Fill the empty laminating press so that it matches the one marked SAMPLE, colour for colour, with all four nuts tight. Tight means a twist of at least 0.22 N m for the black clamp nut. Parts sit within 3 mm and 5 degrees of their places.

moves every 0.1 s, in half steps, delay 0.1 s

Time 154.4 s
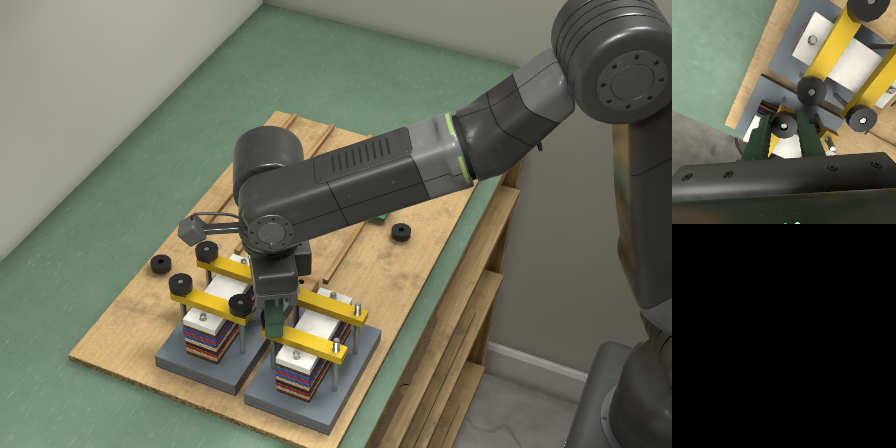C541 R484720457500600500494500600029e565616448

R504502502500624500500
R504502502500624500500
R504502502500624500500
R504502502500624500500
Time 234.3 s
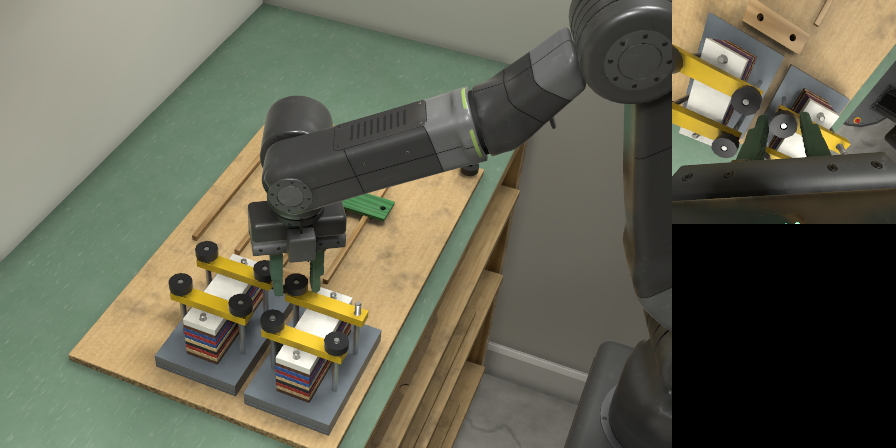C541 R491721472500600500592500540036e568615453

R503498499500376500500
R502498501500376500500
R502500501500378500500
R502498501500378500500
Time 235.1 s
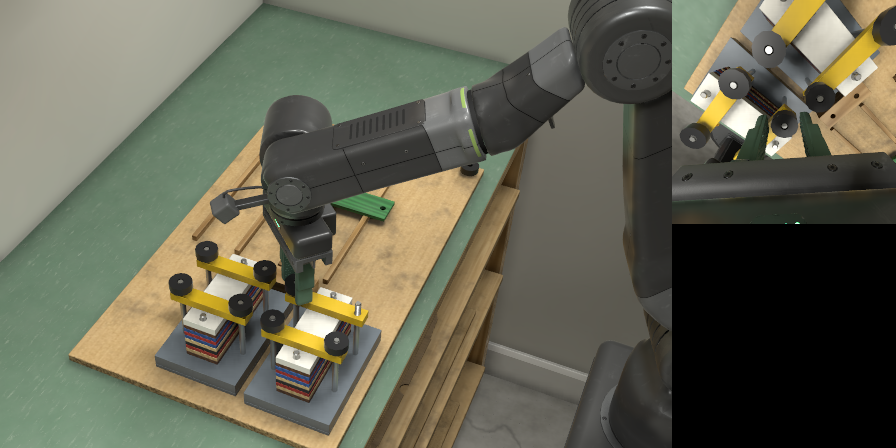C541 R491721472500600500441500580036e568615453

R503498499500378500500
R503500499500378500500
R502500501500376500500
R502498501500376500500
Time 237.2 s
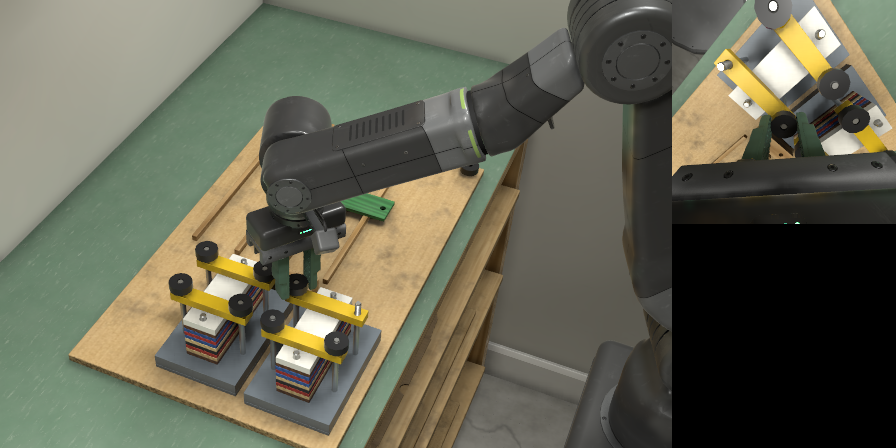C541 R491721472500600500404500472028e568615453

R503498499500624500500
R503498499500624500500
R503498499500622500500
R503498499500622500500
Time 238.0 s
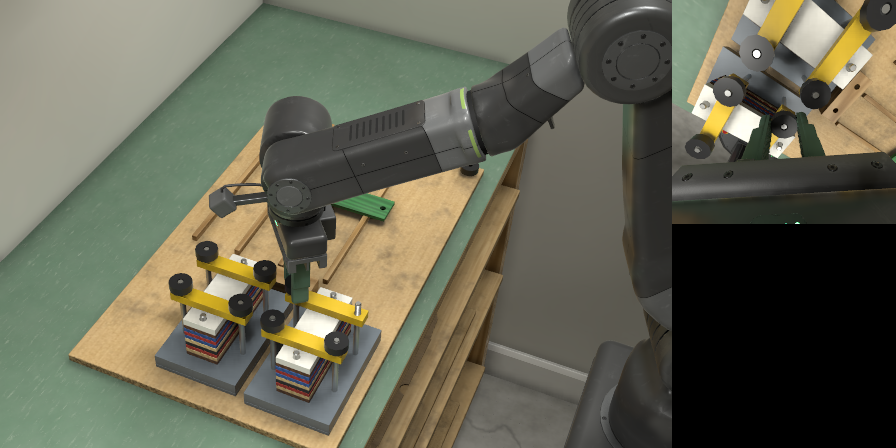C541 R491721472500600500495500600028e568615453

R503498499500624500500
R503498499500622500500
R503498499500622500500
R503498499500622500500
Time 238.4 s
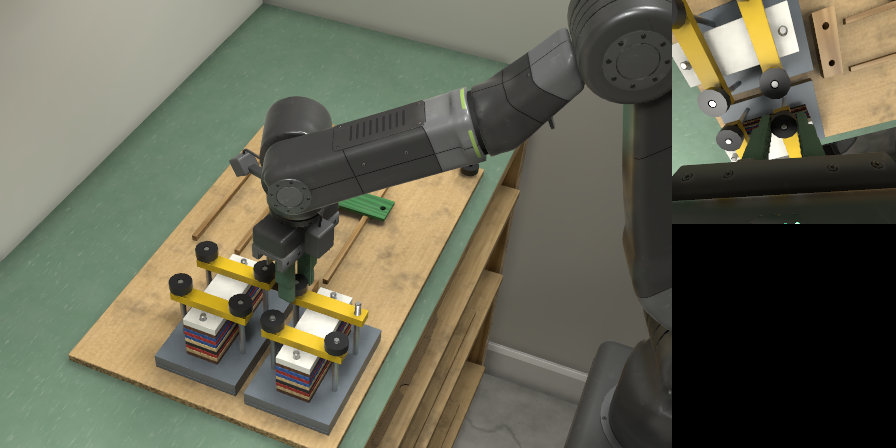C541 R491721473500600500575500566028e568615453

R503498499500622500500
R503498499500622500500
R503498499500624500500
R503498499500624500500
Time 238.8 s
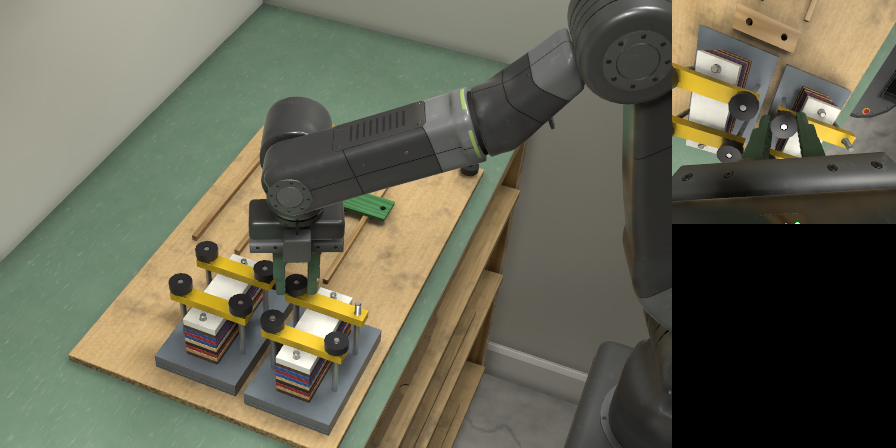C541 R491721473500600500600500494028e568615453

R503498499500622500500
R503498499500622500500
R503498499500622500500
R503498499500614500510
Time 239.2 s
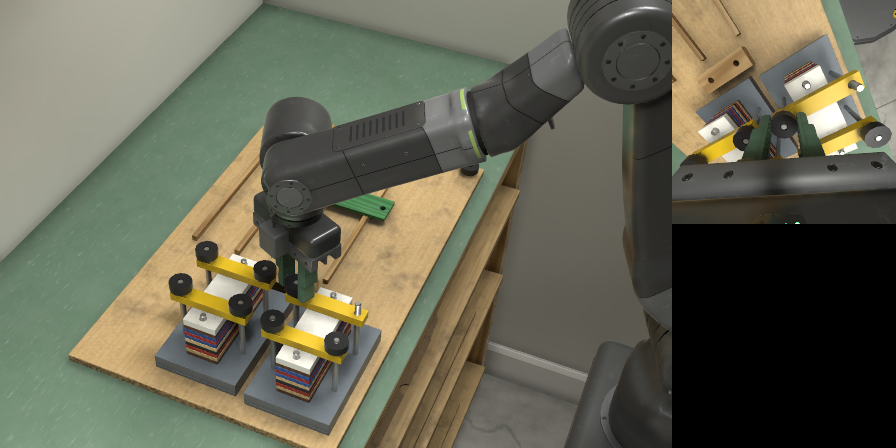C541 R491721472500600500547500412028e568615453

R503498499500572500508
R503498499500528500500
hold
hold
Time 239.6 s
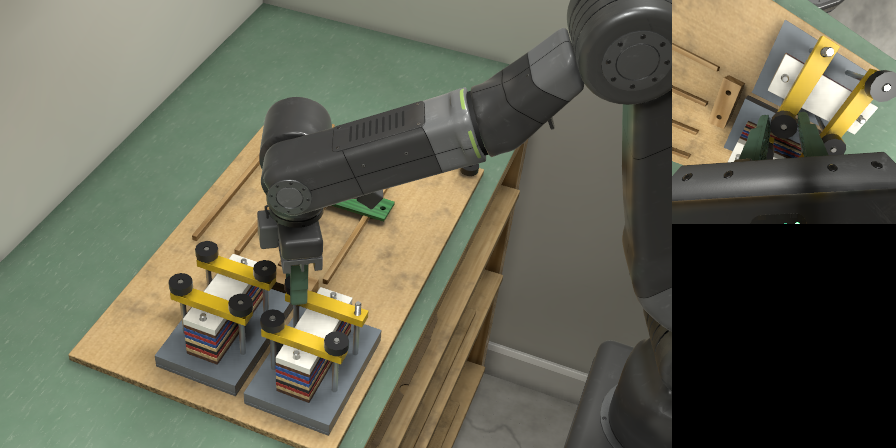C541 R491721472500600500516500401036e568615453

hold
R502498501500492500500
R502498501500450500500
R502500501500404500500
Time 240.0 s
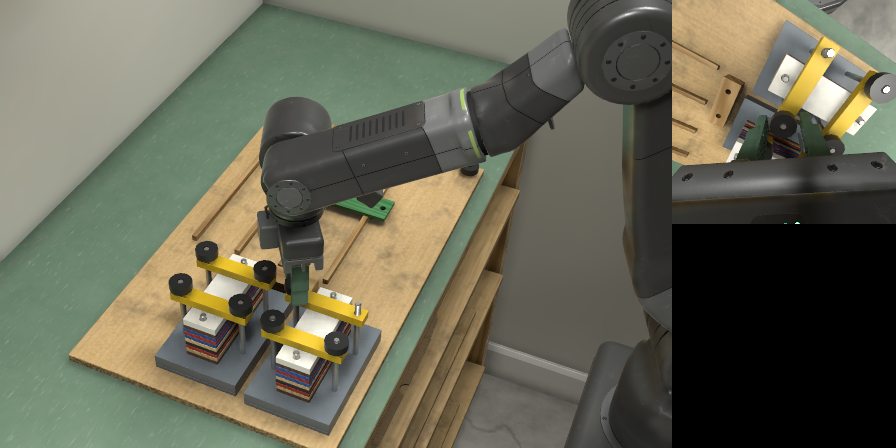C541 R491721472500600500531500405036e568615453

R503500499500382500500
R503498499500378500500
R502498501500378500500
R502498501500378500500
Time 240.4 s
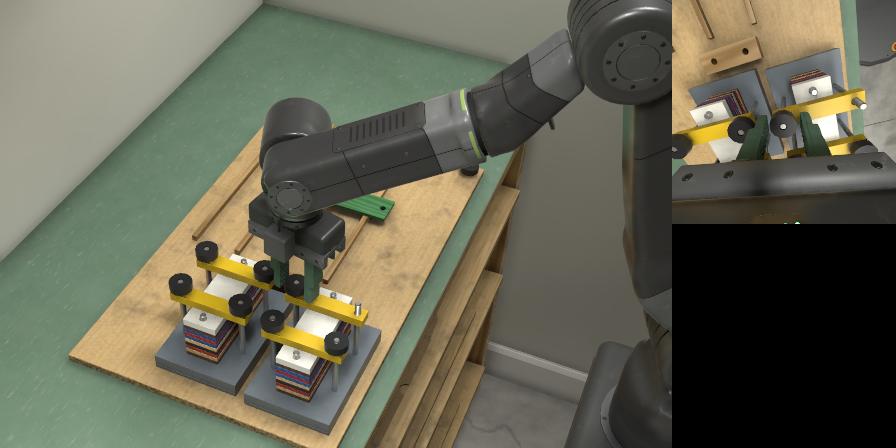C541 R491721472500600501593500463036e568615453

R502498501498378499500
R503498499498378499500
R503500499500378500500
R503500499500378500500
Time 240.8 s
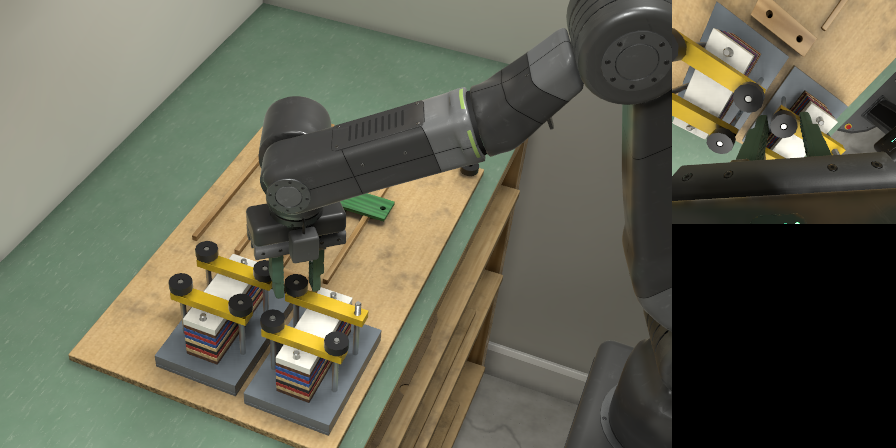C541 R491721472500600500587500550036e568615453

R502498501500376500500
R502498501500376500500
R502498501500378500500
R503498499500378500500
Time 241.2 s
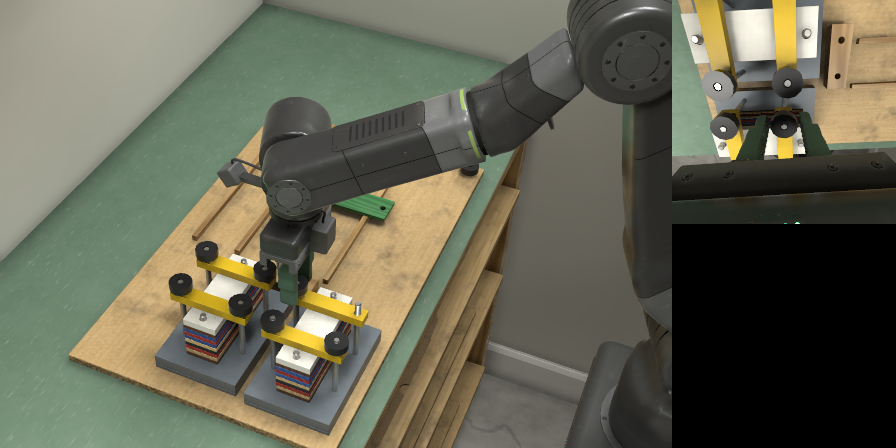C541 R491721472500600500515500599036e568615453

R503498499500378500500
R503498499500378500500
R502500501500378500500
R502500501500378500500
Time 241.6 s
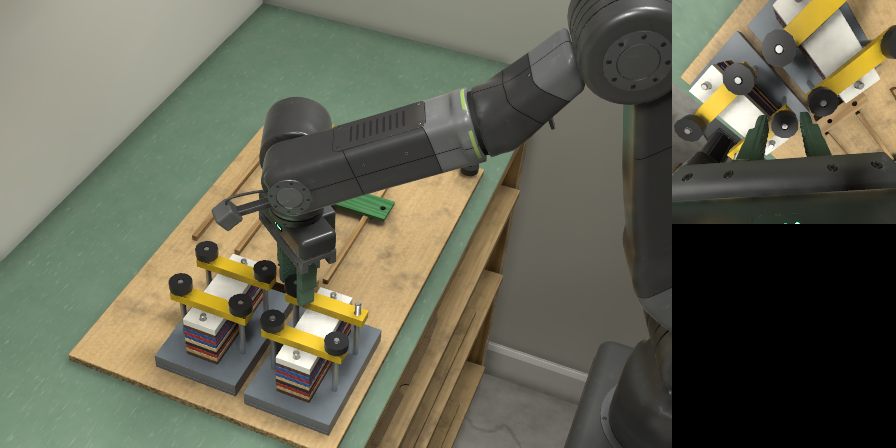C541 R491721472500600500440500580036e568615453

R502498501500378500500
R503498499500378500500
R503498499500378500500
R503498499500376500500
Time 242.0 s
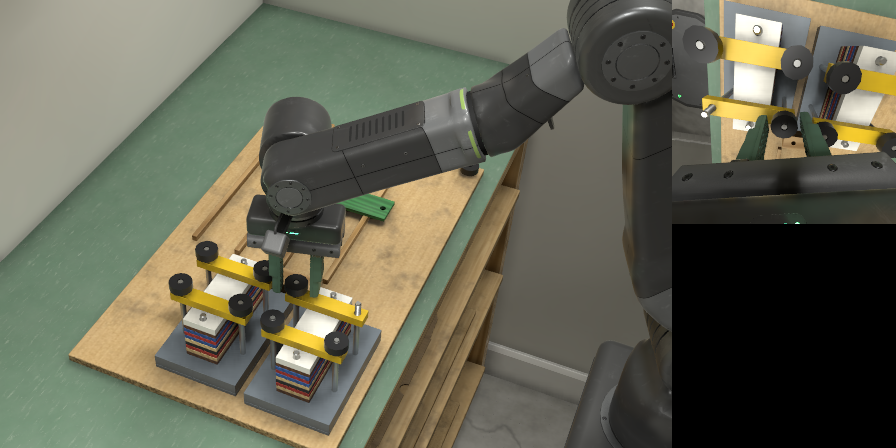C541 R491721472500600500400500492036e568615453

R502498501500376500500
R502498501500378500500
R502500501500378500500
R502500501499386502481
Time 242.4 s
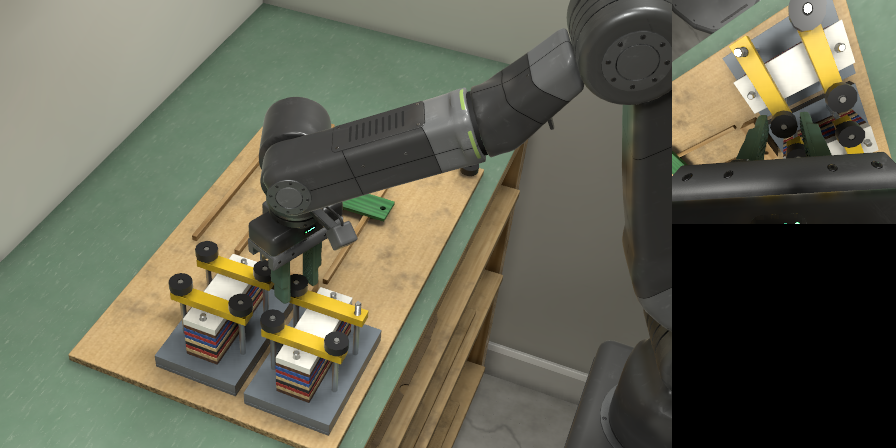C541 R491721472500600500435501424036e568615453

R503498499499428502500
R503498499500474500500
hold
R503498499500500500500
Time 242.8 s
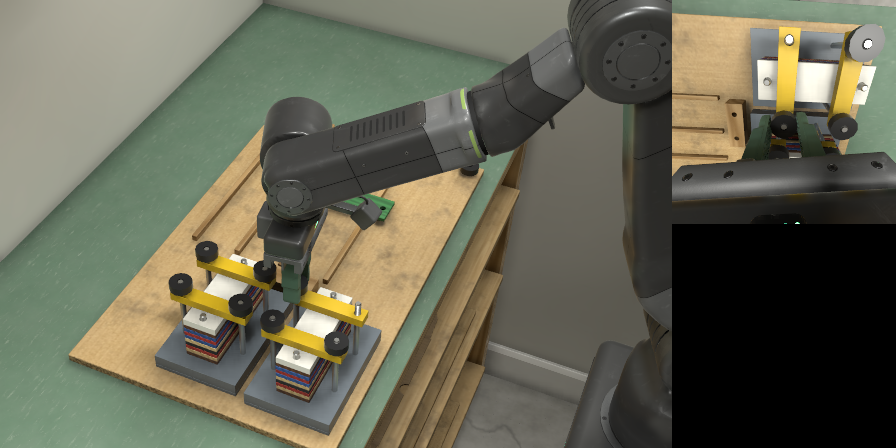C541 R491721472500600500473500404028e568615453

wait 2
R503498499500550500500
R503498499500600500500
R503498499500620500500
R503498499500622500500
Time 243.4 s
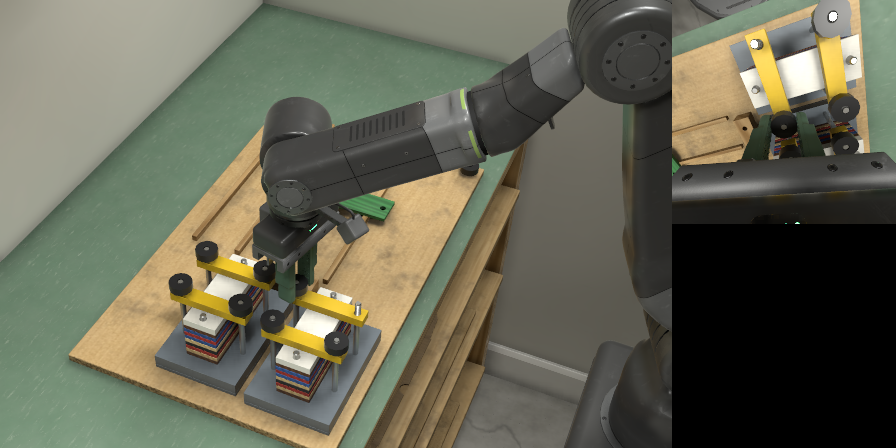C541 R491721472500600500425500433028e568615453

R503498499500622500500
R503498499500622500500
R503498499500622500500
R503498499500624500500
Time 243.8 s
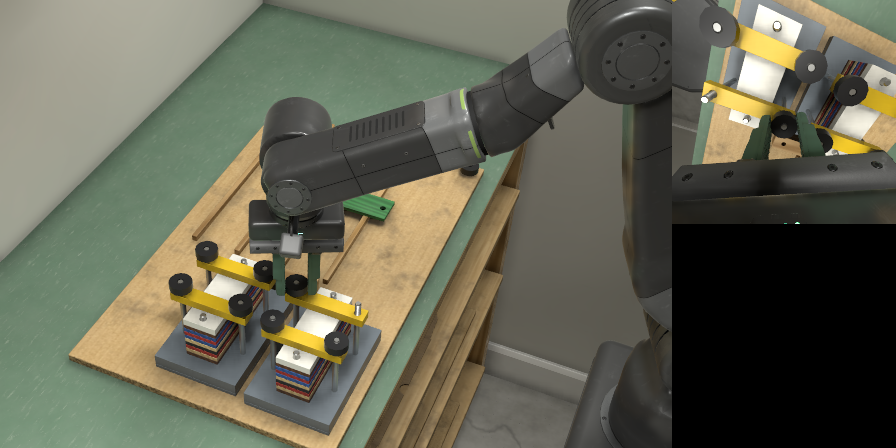C541 R491721472500600500401500517028e568615453

R503498499500624500500
R503498499500622500500
R503498499500622500500
R503498499500622500500
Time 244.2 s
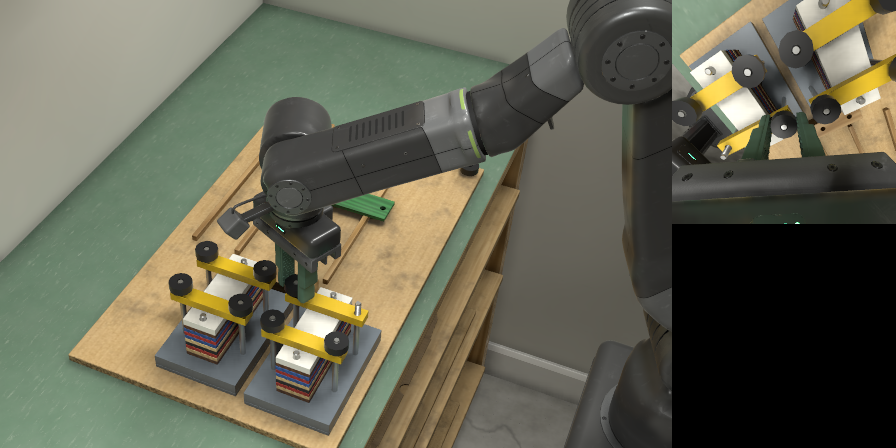C541 R491721472500600500452500588028e568615453

R503498499500622500500
R503498499500622500500
R503498499500624500500
R503498499500624500500
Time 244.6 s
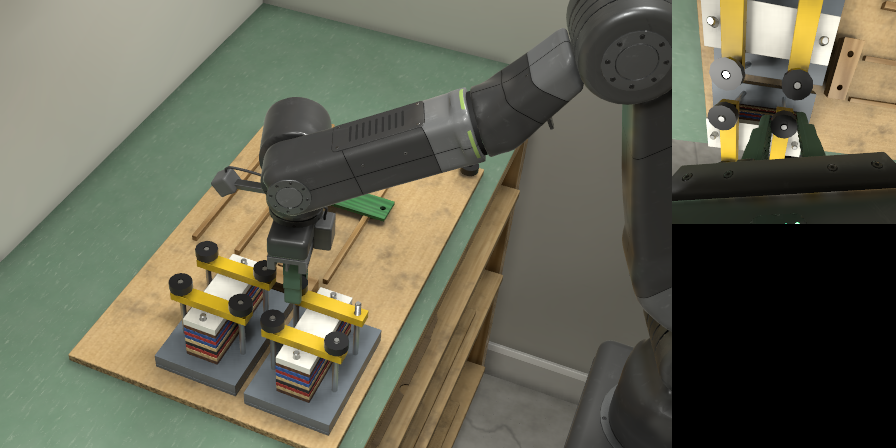C541 R491721472500600500539500592028e568615453

R503498499500622500500
R503498499500622500500
R503498499500622500500
R503498499500622500500
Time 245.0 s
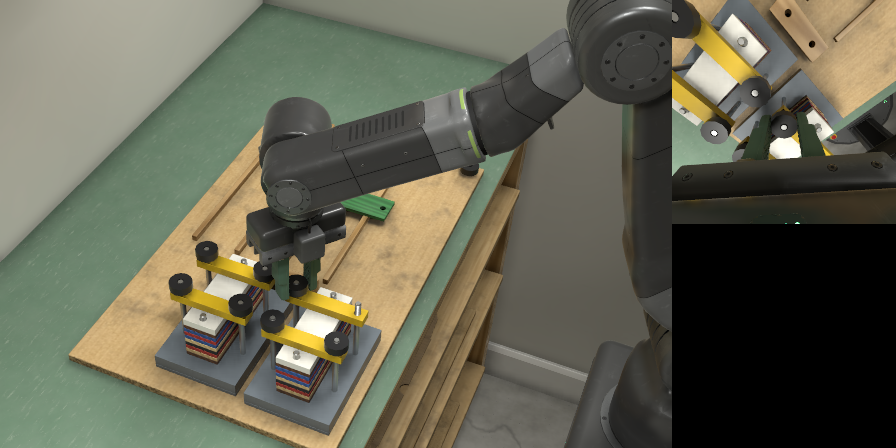C541 R491721473500600500596500527028e568615453

R503498499500622500500
R503498499500624500500
R503498499500624500500
R503498499500622500500
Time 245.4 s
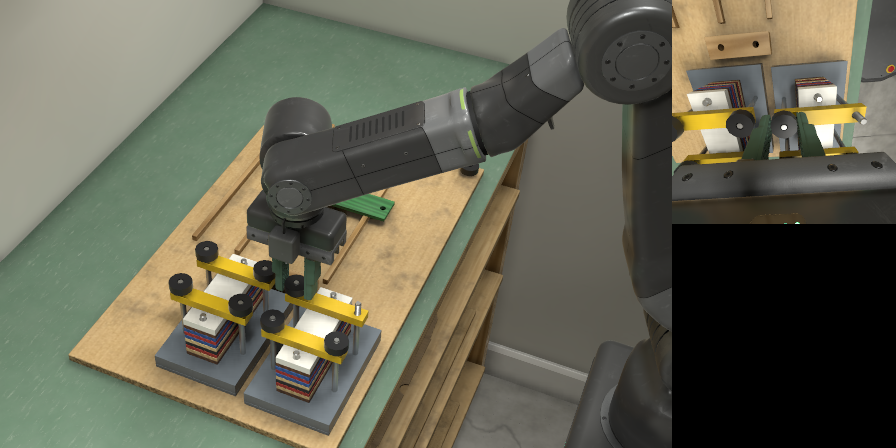C541 R491721473500600500587500450028e568615453

R503498499500622500500
R503498499500614500510
R503498499500572500508
R503498499500528500500
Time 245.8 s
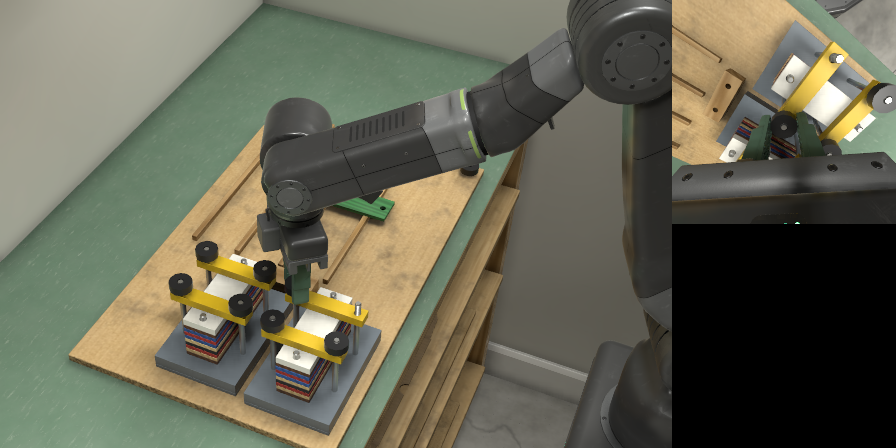C541 R491721472500600500519500402028e568615453

hold
hold
hold
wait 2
R502482501
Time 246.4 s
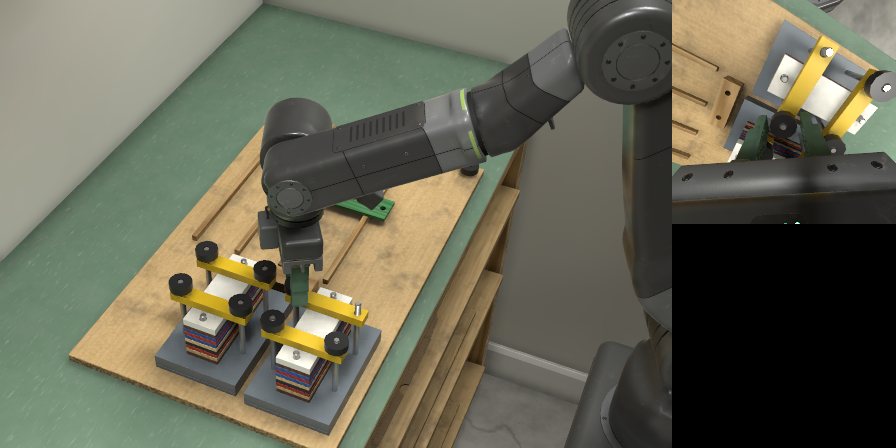C541 R491721472500600500517500401036e568615453

R504464502
R506452506500494500500
R514454517500486500507
R530474541500464500500
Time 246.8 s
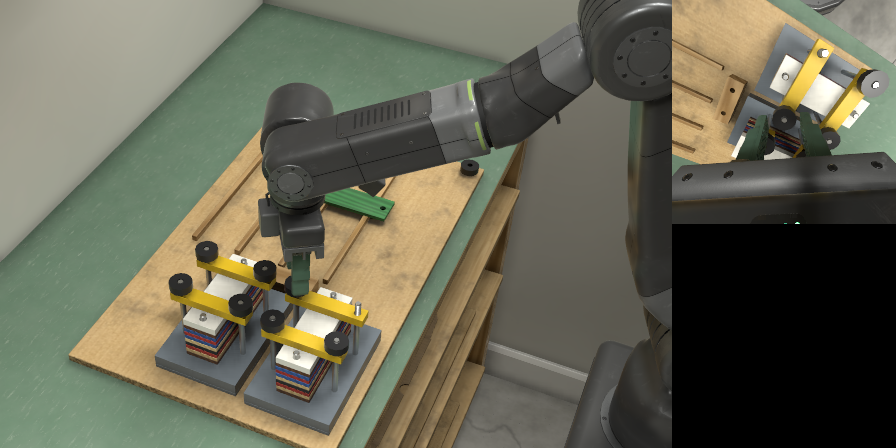C541 R492714473500600500520500402036e573613453

R550498566500442500500
R565516589500424500500
R574522602500412500500
R579524610500404500500
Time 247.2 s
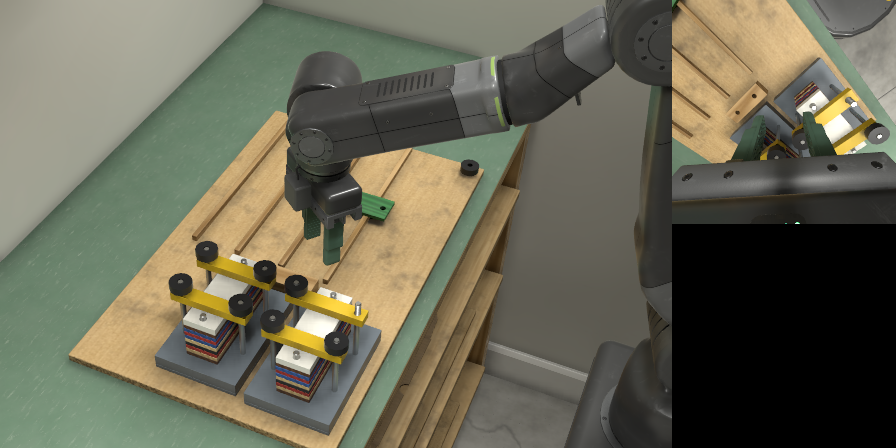C541 R502714488500600500561500420043e578611459

R581524611500404500500
R579524610502404501500
R579526610503404499500
R579526610503404499500
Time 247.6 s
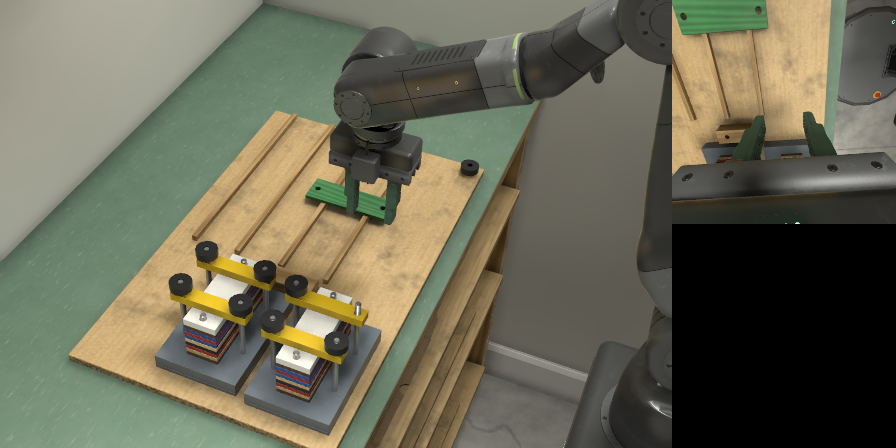C541 R519719512499600499598501479043e582611466

R579526610501404498500
R579524610501404498500
R577524609503404499500
R577524609502404501500
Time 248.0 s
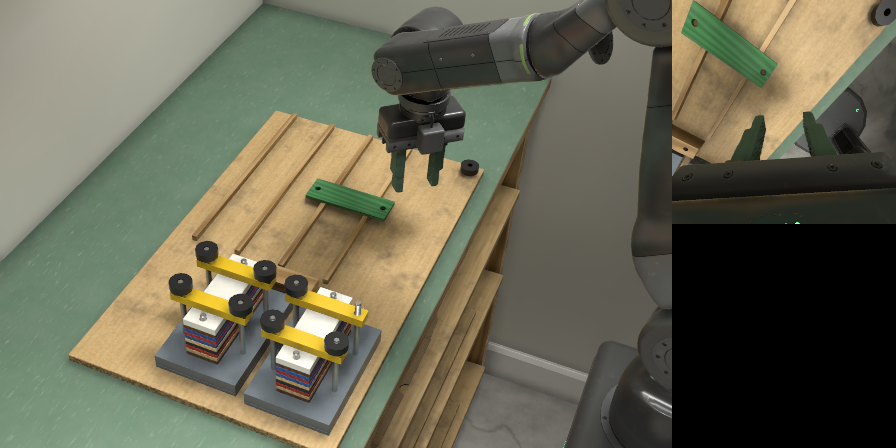C541 R536725535500600499588500547043e582613477

R577526609502404501500
R576528606503408499500
R569530598503414499500
R550530571501438498500
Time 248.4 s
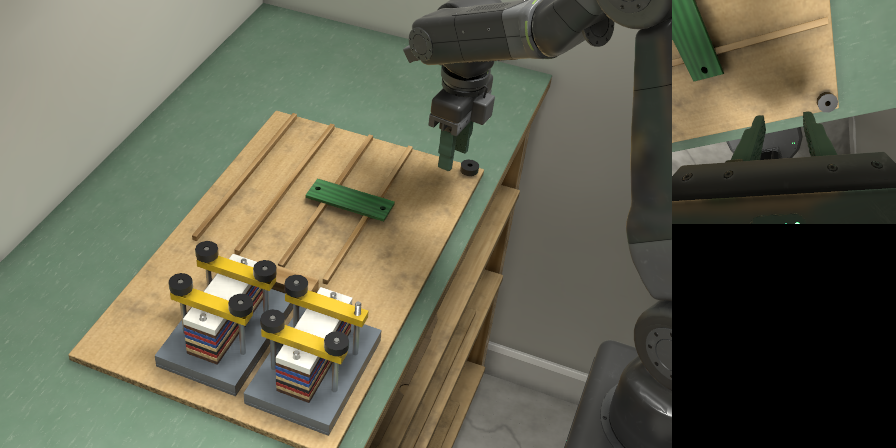C541 R552731557499600499539501592043e583618492

R530528541501464498500
R512518516503484499500
R503504504503494499500
R501498498
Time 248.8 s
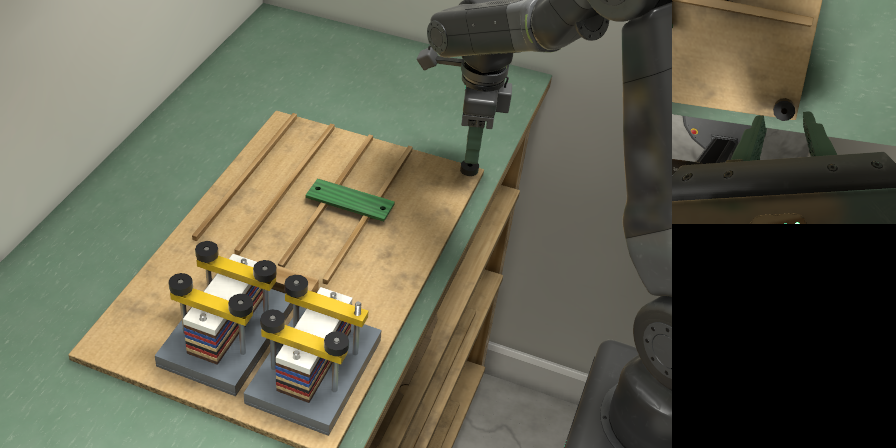C541 R557736565500600499516501599043e582620497

hold
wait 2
R500498496
R498498495
hold
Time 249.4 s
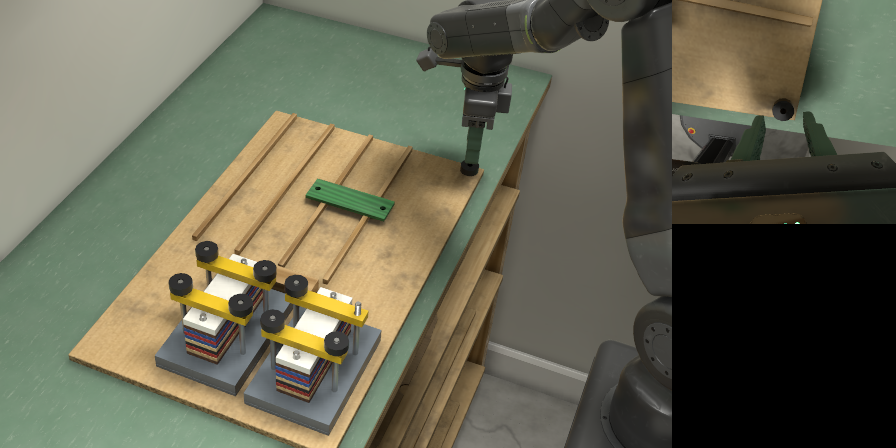C541 R557736565500600500515500599043e582620497

hold
hold
R501500498500476500500
R501500498500448500500
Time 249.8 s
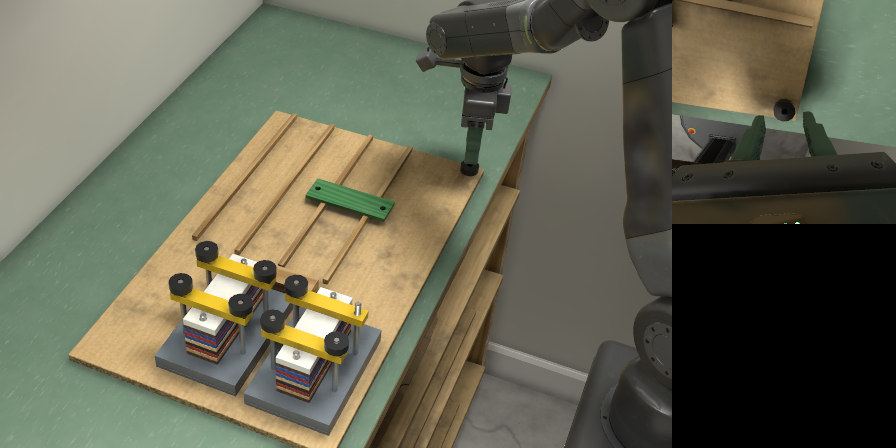C541 R557736565500600500509500600043e582620497

R501500498500422500500
R501498498500404500500
R501500498500396500500
R501500498502394501500
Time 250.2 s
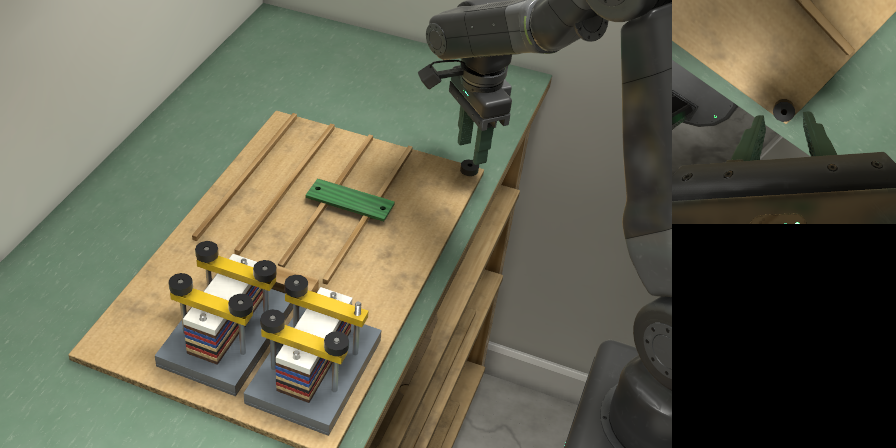C541 R557736565500600500455500589043e582620497

R500500496500394500500
R500502496500398500500
R501514498500414500500
R501528498500434500500
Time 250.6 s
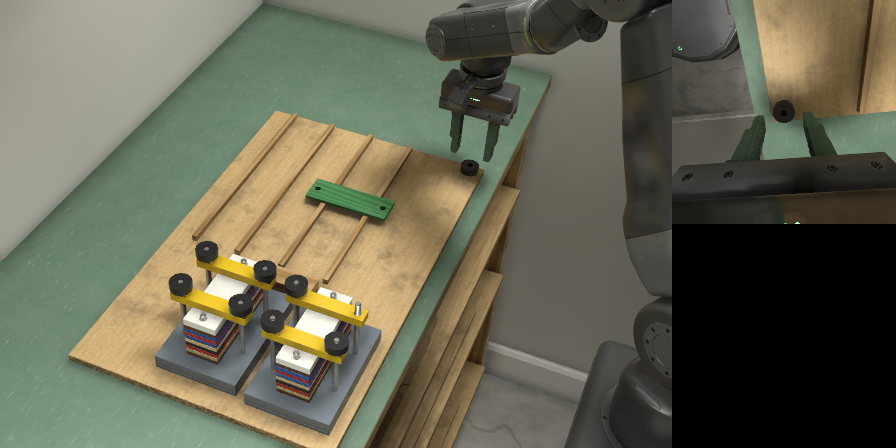C541 R557737565500600500406500534043e582620497

R501536498500464500500
R501534498
R501526498
R501514498502500501474
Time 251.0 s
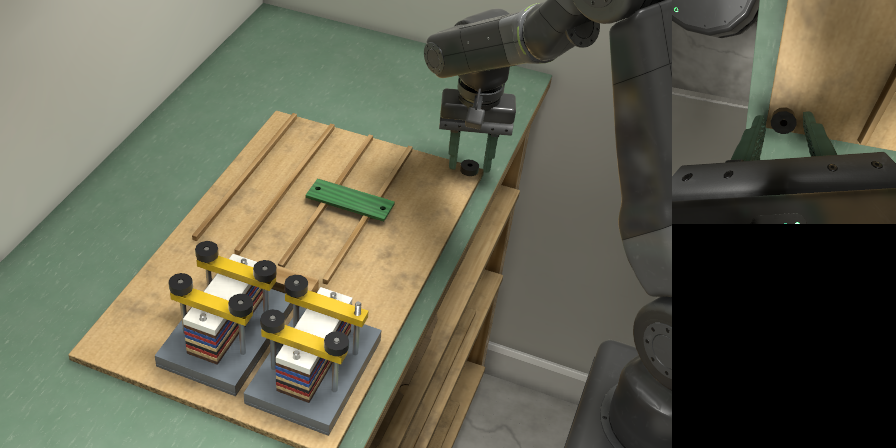C541 R557744565501600500401501512043e580623500

R501504498
hold
hold
hold
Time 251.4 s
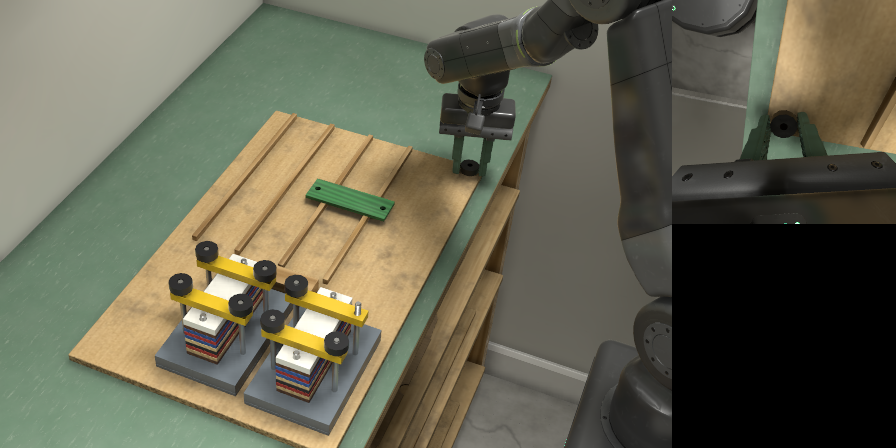C541 R557746565500600500401500512028e579623501

hold
R500496496
R494484485500494500500
R487472470500488500500
R473460437500476500500
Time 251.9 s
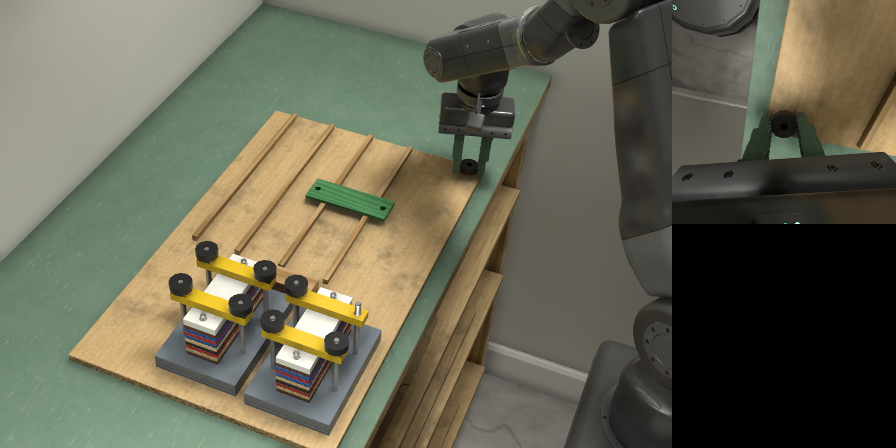C541 R556743563500600500400500508028e580622498

R462456408500464500500
R452454392500454500500
R449458385497452501500
R447460384497452501500
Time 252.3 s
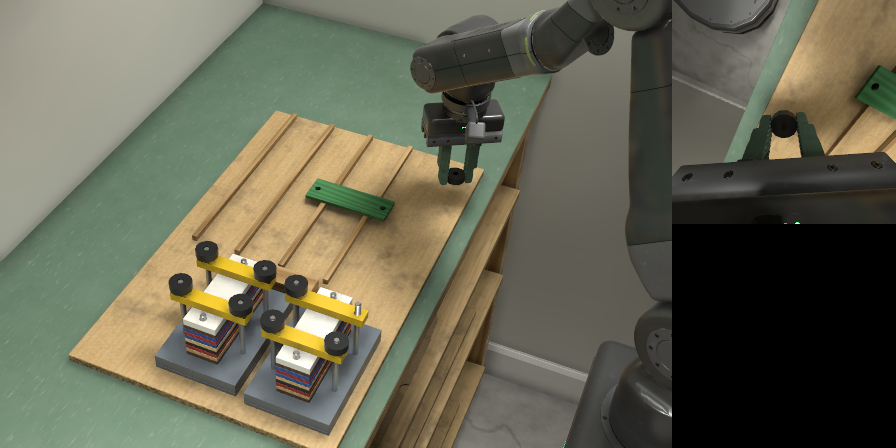C541 R546734542500600501403500477028e582614481

R448460382497452501500
R450458383500452500500
R449458385500452500500
R447460384497452501500
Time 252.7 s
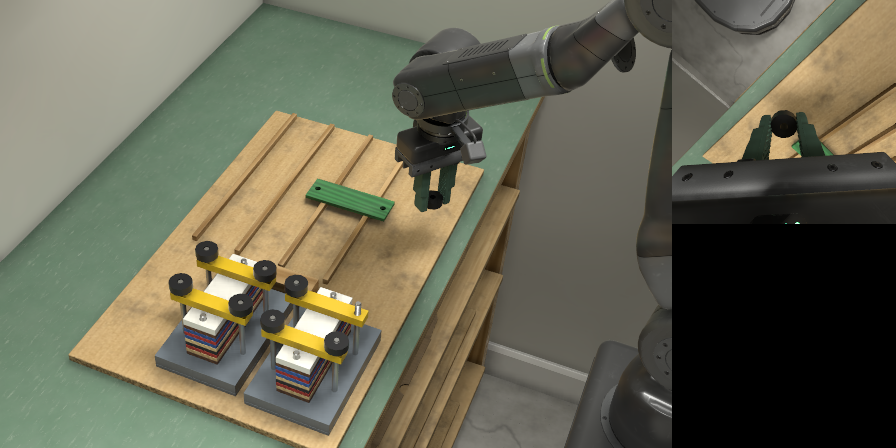C541 R535725517500600501417501445028e587609466

R447460384497452501500
R447460384497452501500
R447460384497452501500
R447462384497452501500
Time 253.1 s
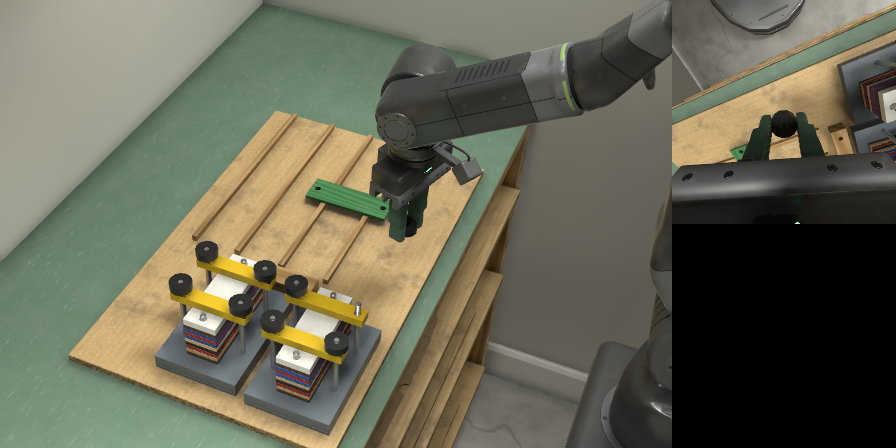C541 R524717493500600501441501419028e592607457

R447464384500452500500
R449474385498452499500
R451486393497456501500
R465508423497468501500
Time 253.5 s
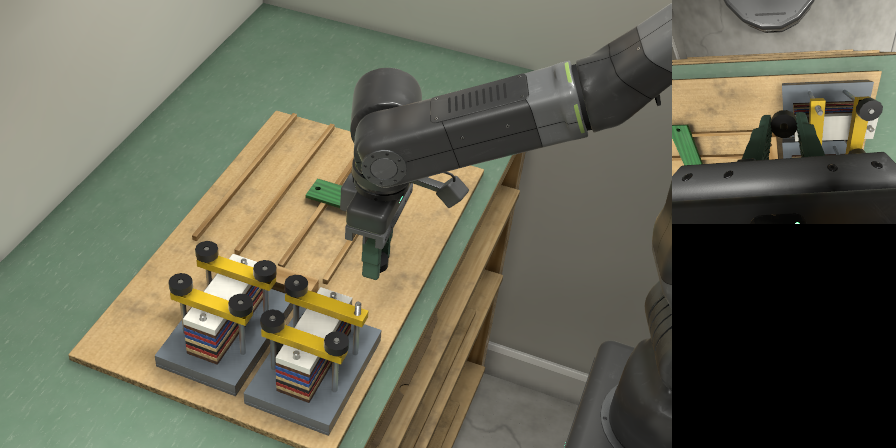C541 R513711469500600501471501404028e592607452

R480522457497482501500
R491520484
R497508496500498500500
hold
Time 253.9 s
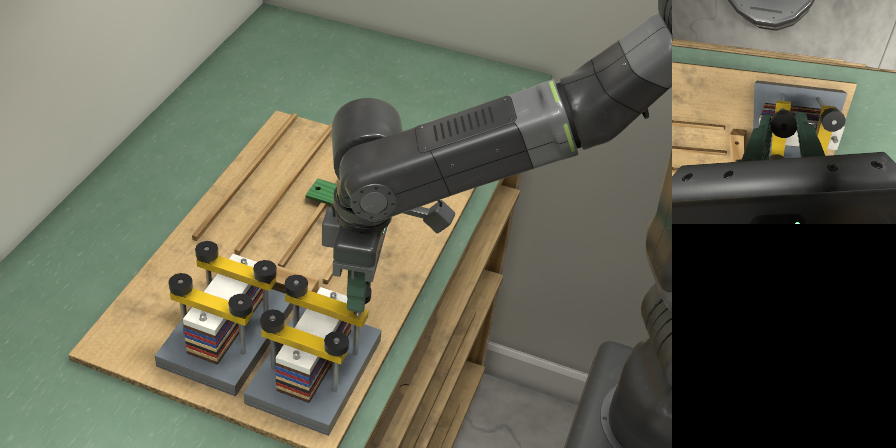C541 R510715463500600500480500402028e588608450

R502498501
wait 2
R501498503
hold
R503500504
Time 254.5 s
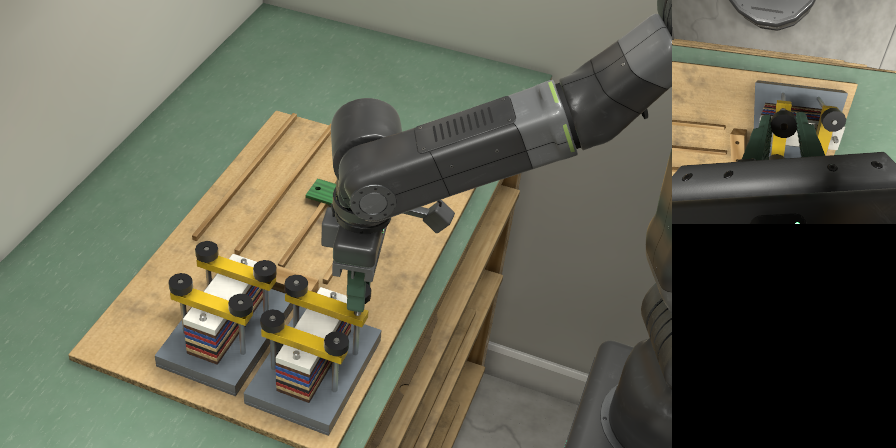C541 R510715464500600500480500402028e588608450

hold
hold
hold
R500506500500498500500
R500514500
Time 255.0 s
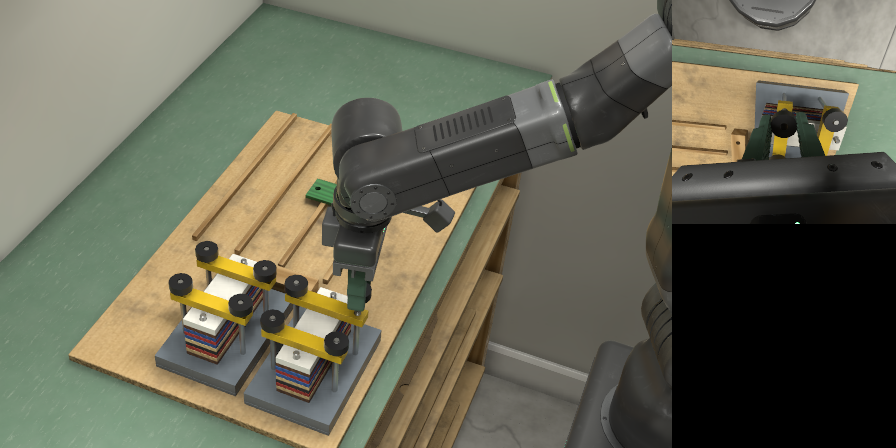C541 R510715464500600500480500402028e588608451

R500518500
R502518501
R502516501
R503514499499508502500
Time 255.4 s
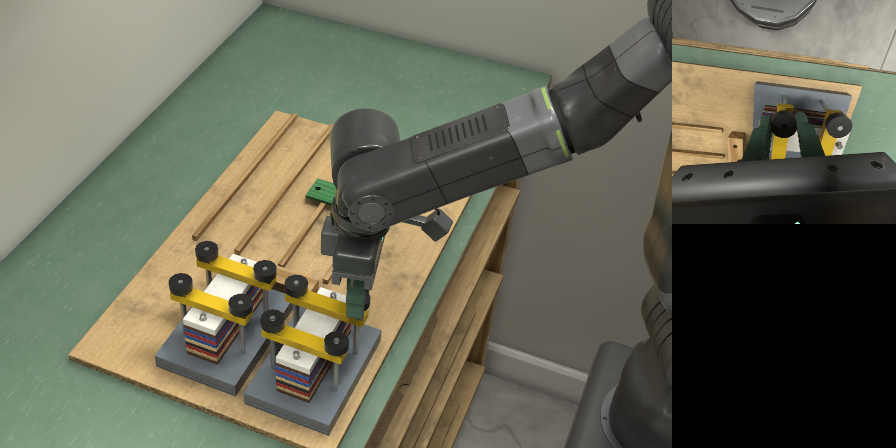C541 R510719464500600500480500402028e585609450

R503508499499548502500
R502502501500594500500
R502502501500618500500
R502502501500624500500
